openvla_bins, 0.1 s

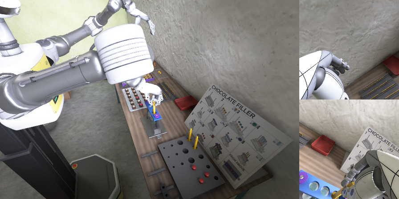R 21 20 791, 6 78 63, 97 -18 13, 2, tips 17 41 134, 26 57 136, 6 60 135, -11 46 60. L -38 -413 927, 4 80 60, -94 23 -25, 104, tips 9 10 133, 25 -112 135, 6 -113 135, -11 -113 131. Base. Camera 697, -4 -80 -60

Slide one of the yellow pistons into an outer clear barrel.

128 132 131 128 128 128 0 128 128 128 128 128 128 128 128 128 128 128 128 128 128 128 128 128 128 255 128 128 128 128 128 128 128 128 128 128 128 128 128 128 128
